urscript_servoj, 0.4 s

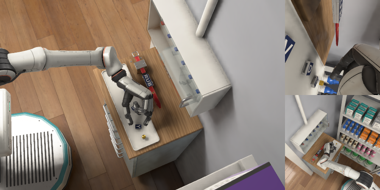R joints -15 39 88 122 -76 -107, 741 -74 59, -15 -85 -50, 98 -19 3, 23, tips 21 36 177, 21 98 179, 9 62 105, -14 57 93, -31 56 84. Torso joints 577. Base. Camera 652 -423 1361, 9 33 -94, 99 -16 4
servoj([-0.2647, 0.6728, 1.5316, 2.1239, -1.3290, -1.8703])
rq_move(212)
set_thumb([0.021, 0.036, 0.177])
set_index([0.021, 0.098, 0.179])
set_middle([0.009, 0.062, 0.105])
set_ring([-0.014, 0.057, 0.093])
set_little([-0.031, 0.056, 0.084])
set_torso([0.577])
set_base([0.000, 0.000, 0.0000])

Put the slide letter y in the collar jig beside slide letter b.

servoj([-0.2602, 0.6900, 1.5703, 2.0584, -1.2819, -1.8244])
set_index([0.021, 0.097, 0.178])
set_middle([0.009, 0.062, 0.106])
set_little([-0.030, 0.056, 0.084])
